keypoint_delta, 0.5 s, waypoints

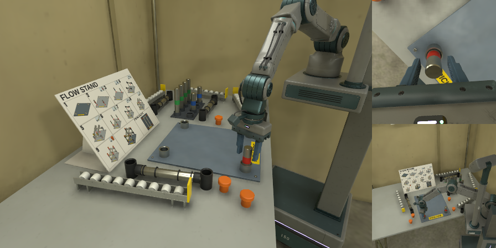R 202 402 618, 0 100 0, -68 0 74, 50. Base. Camera 1227, 0 43 90, 100 0 0

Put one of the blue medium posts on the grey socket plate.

R490429556494499496503499504 B500500500
